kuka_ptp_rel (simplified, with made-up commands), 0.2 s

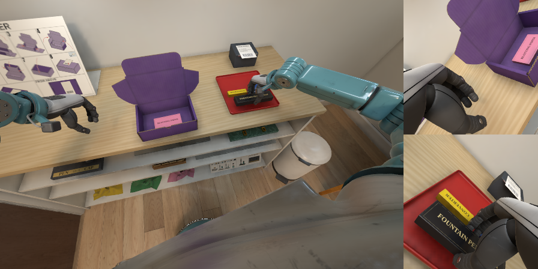R joints 37 67 -40 100 43 -53 43, 532 -428 36, 0 0 -100, 98 -17 0, 37, tips 16 20 124, 21 72 125, 4 73 125. L joints 52 35 -34 110 47 -85 16, 544 176 146, 0 0 -100, -88 47 0, 26, tips 15 -26 125, 21 -67 125, 4 -67 126. Torso joints 249. Base. Camera 156 -27 529, 49 -21 -85, -39 -92 0

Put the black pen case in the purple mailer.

R: PTP_REL {A1 2.24, A2 -0.05, A3 0.90, A4 5.12, A5 -0.10, A6 -6.13, A7 2.36}
R: GRIP(22.4)
L: PTP_REL {A1 0.03, A2 -0.05, A3 -0.03, A4 -0.11, A5 -0.01, A6 0.03, A7 -0.04}
